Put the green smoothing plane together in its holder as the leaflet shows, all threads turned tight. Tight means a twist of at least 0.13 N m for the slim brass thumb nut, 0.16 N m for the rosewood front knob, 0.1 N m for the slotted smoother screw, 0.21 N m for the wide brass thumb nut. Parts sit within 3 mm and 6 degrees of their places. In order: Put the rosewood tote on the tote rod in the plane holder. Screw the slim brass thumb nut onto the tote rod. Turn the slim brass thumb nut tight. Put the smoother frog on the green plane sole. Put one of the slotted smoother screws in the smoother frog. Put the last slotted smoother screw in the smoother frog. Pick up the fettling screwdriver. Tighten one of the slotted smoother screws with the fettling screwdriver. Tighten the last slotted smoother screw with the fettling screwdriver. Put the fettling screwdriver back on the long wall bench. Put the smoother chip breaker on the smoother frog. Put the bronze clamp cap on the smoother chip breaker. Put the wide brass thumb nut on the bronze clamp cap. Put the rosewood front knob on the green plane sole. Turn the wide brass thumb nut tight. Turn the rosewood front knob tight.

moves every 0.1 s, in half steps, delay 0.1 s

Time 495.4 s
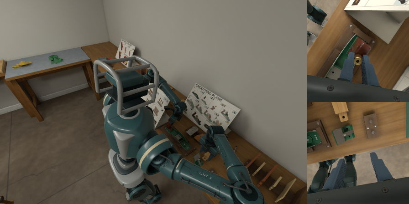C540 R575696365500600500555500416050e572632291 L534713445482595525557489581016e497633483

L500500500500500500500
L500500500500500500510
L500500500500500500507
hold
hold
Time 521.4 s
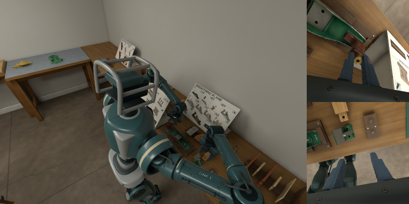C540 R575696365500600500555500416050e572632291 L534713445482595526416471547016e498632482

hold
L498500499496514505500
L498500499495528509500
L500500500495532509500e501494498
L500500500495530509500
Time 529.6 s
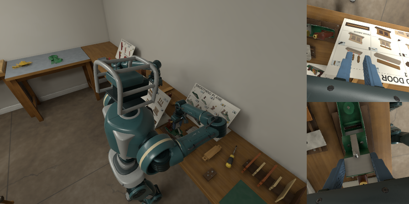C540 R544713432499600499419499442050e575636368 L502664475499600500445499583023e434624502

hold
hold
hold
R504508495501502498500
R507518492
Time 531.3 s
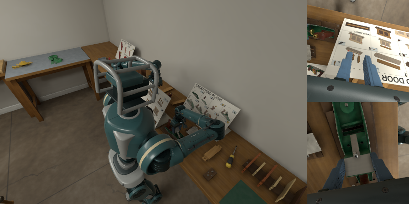C540 R545724431499600500418500443050e575642368 L502664475499600500445499583023e434624502

R501510498
R501510498
hold
R500502500
R500502500500500500500
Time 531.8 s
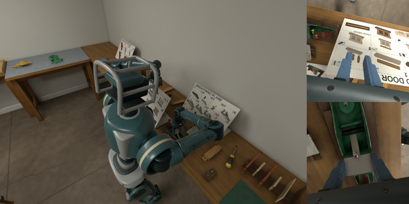C540 R545727431500600500418500443050e575643369 L502664475499600500445499583023e434624502

hold
hold
R502500501
R502498501
R500498500
R497498501
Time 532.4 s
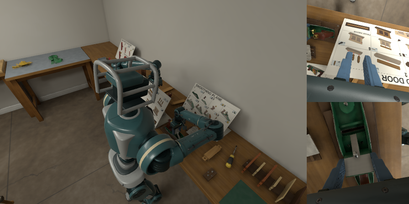C540 R545727431500600500418500443050e575643369 L502664475499600500445499583023e434624502

R497500501
hold
R498502499
hold
hold
R500500500
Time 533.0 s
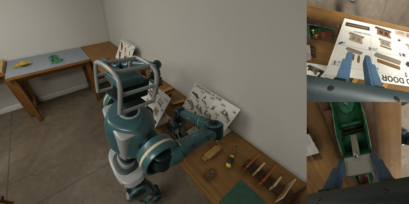C540 R545727431500600500418500443050e575643369 L502664475499600500445499583023e434624502

R500498500
R498498499
hold
R498500499
hold
R498502499
hold
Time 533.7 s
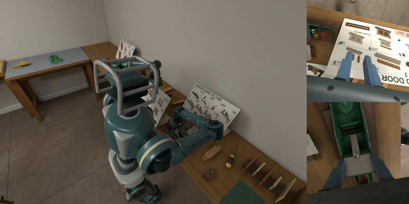C540 R544727431500600500418500443050e575643369 L502664475499600500445499583023e434624502

hold
R500502500499500502515
hold
hold
hold
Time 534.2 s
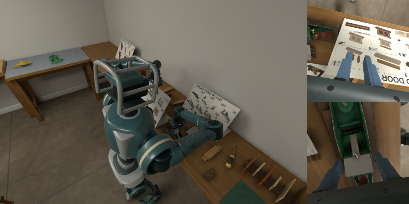C540 R544727431500600499418499443065e575644370 L502664475499600500445499583023e434624502

R500492500
R500476500
R500462500
R501454498
R500456500
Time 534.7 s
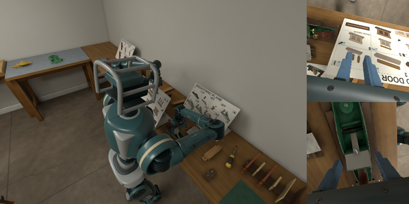C540 R544721431499600500418499443065e575641369 L502664475499600500445499583023e434624502

R500466500
R500480500
R500492500
hold
hold
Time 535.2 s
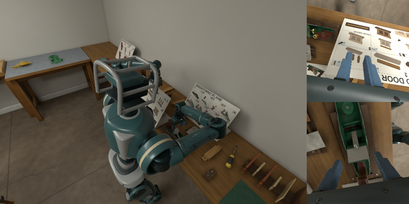C540 R544715431499600500418499443065e576637367 L502664475499600500445499583023e434624502

R514504479500490506460
R529510455500480513500
R543514433500472519500
R550516420499466525500e532518405
R554518415501464528500e527522401
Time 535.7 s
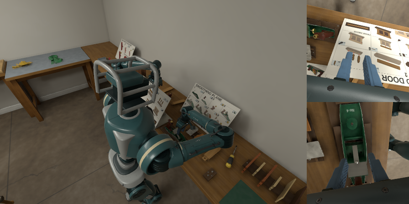C540 R551717420489599498429491430037e580640356 L502664475499600500445499583023e434624502

R554518413503462527500e518524402
R554518413505462527500
R554516413505462527500
R554516415507462528500
R556516416509464529500
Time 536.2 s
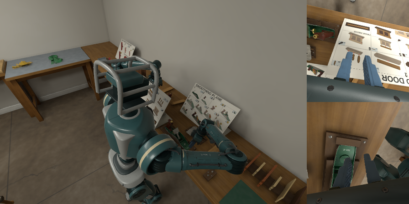C540 R566722396465593494462479410025e584646330 L502664475499600500445499583023e434624502

R556516414513466528500
R554516413515466529500e492514452
R554516413515466529500
R556516416515466529500
R555516418518468528500
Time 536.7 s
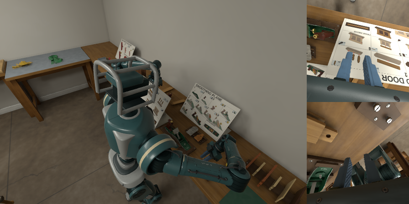C540 R581726371443581490498486401025e582652316 L502664475499600500445499583023e434624502

R550514425518472526500
R539510439514480520500
R525506460508486513500
R513504481504492506500
R504502495
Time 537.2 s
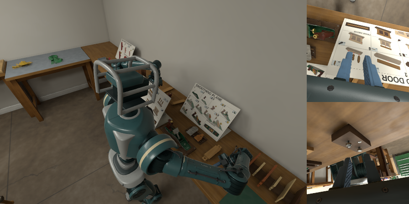C540 R591729355430570487518500402025e581657315 L502664475499600500445499583023e434624502

hold
hold
R488510498498498499493
R475520493
R471522492
R475520493
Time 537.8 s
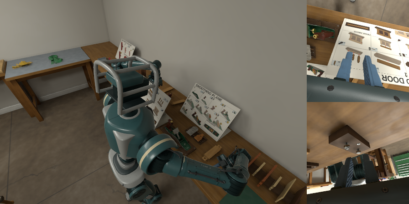C540 R589731354430570486520500402018e581658314 L502664475499600500445499583023e434624502

R483516494
R492512497
R498510499
R500510500
hold
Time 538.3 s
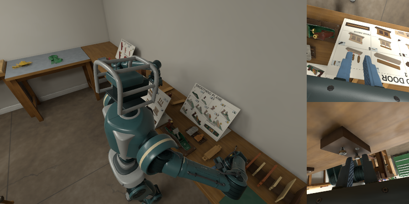C540 R585735353430570486520500402018e580660312 L502664475499600500445499583023e434624502

hold
R502494501
R504488501e501486498
R502490501
R500496500
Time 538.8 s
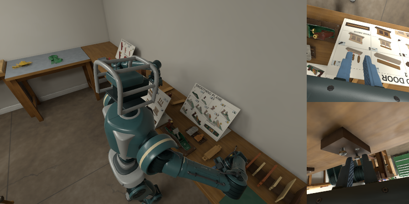C540 R585734353430570486520500402018e580659312 L502664475499600500445499583023e434624502

hold
hold
R500500500499500497497
hold
R502500501500500500497
hold
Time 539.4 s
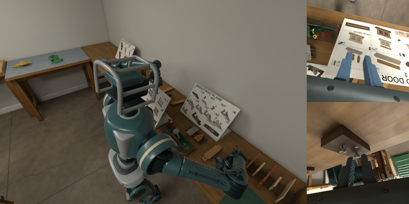C540 R585734353431571486520499402015e580658312 L502664475499600500445499583023e434624502

R500500500500500500497
R498500499500500500500
R500500500500500500497
hold
hold
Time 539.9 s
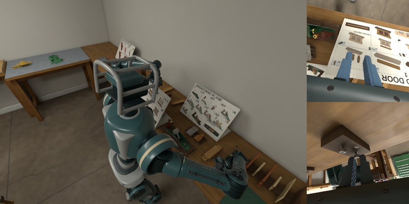C540 R585734353431571486520499402009e580658312 L502664475499600500445499583023e434624502

hold
R500492500
R500486500
R500478500
R499472502
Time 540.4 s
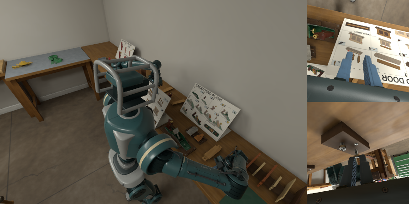C540 R585732353431571486520499402009e580658312 L502664475499600500445499583023e434624502

R494468511
R486466527502498501500
R474474554504496501500
R463484578505496504500
R457490591505496504500
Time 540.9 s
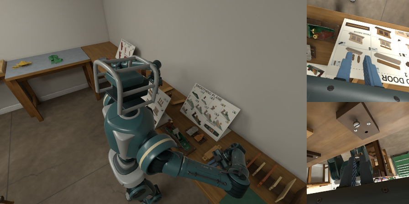C540 R581724362431571486522501402009e581655312 L502664475499600500445499583023e434624502

R456490593506496502500e510504557
R455488590506496502500e509500563
R457488591506496502500
R456488593506496502500
R456490593506496502500
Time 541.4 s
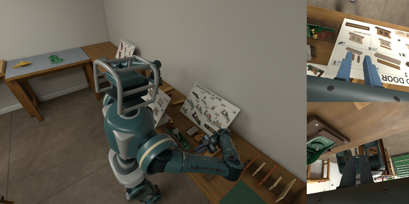C540 R570721387430570486526507404009e583656328 L502664475499600501445499583023e434624502

R457490591506496502500
R455488590506496502500
R454488592506496502500e487502578
R457490591506496500500
R460490588506496500500
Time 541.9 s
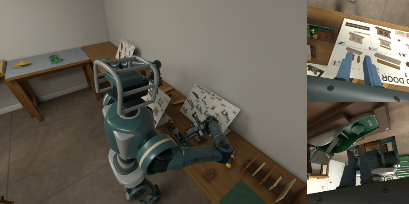C540 R558718413429569486530512405009e581659348 L502664475499600500445499583023e434624502

R463492578506496502500
R475508551
R488522521
R498520506
hold
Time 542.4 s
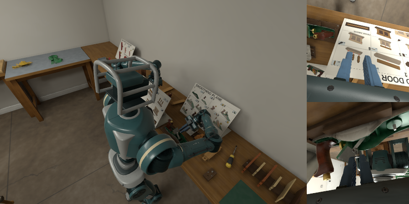C540 R551720427429569487532515406009e575661364 L502664475499600500445499583023e434624502

hold
hold
R501512496501500498500
R500524494
R500526494501500498500
R499520496
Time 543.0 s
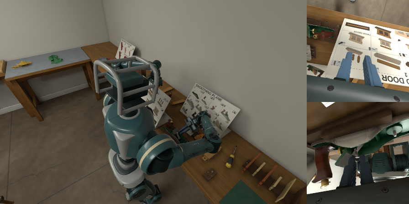C540 R551724426430570487532515406009e575663364 L502664475499600500445499583023e434624502

R499514497
R496510499
hold
R498502499
hold
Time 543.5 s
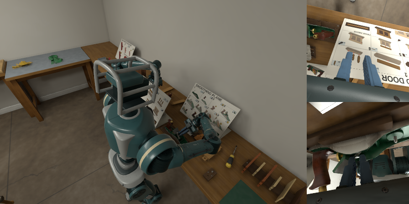C540 R551727426430570487532515406009e575664363 L502664475499600500445499583023e434624502

hold
R500502500501500503500
R501506498
R500506500
R500504500
R498504499
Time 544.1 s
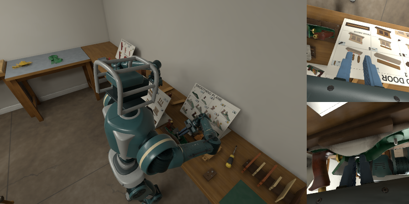C540 R551728425429570488532516407009e574665363 L502664475499600500445499583023e434624502

hold
hold
R500500500
R500498500
R497496501
R496496505
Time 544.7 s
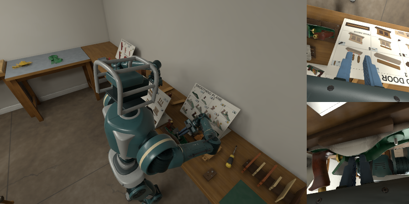C540 R551728425429570488532516407009e574665363 L502664475499600500445499583023e434624502

R498500506
R499504502
R498506499
R500506500
R500504500
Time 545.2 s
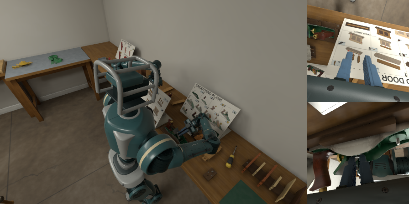C540 R550728426429570488532516407009e574666364 L502664475499600500445499583023e434624502

hold
hold
hold
R503500499
hold
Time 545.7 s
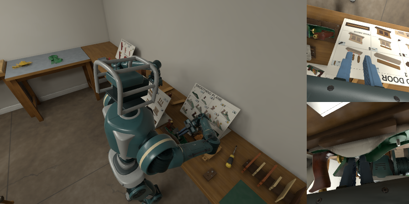C540 R550728426429570488532516407009e574666364 L502664475499600500445499583023e434624502

hold
hold
R500500500500500500504
hold
hold
hold
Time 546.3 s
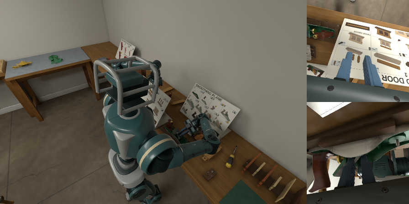C540 R550728426429570488532516407013e574666364 L502664475499600500445499583023e434624502

R504494501
R512486502
R520474503
R524464504
R524460504
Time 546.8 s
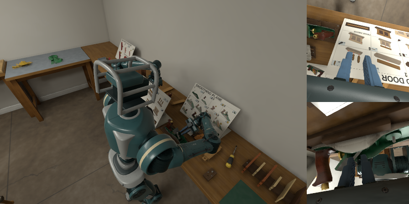C540 R553724426429570488532516406013e574664364 L502664475499600500445499583023e434624502

R522466504
R516478504
R506490502
hold
R500500500
